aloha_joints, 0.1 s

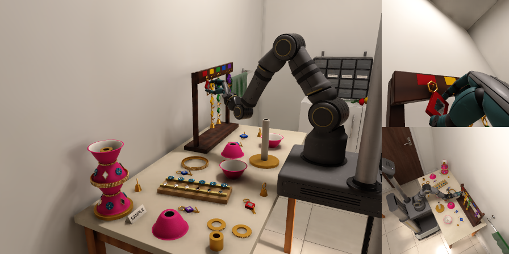R joints 16 29 1 123 14 -87 48, 566 -158 304, 100 -1 2, -2 -75 66, 19, tips 11 16 105, 13 59 105, 6 38 52. Torso joints 526. Base. Camera 17 1027 537, 46 -83 -31, -88 -47 -3
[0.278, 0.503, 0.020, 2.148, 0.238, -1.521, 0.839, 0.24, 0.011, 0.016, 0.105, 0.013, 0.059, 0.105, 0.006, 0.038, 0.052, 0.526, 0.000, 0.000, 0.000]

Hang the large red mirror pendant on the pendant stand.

[0.274, 0.545, 0.022, 2.105, 0.241, -1.521, 0.835, 0.05, 0.013, 0.028, 0.103, 0.014, 0.048, 0.103, 0.006, 0.038, 0.053, 0.526, 0.000, 0.000, 0.000]
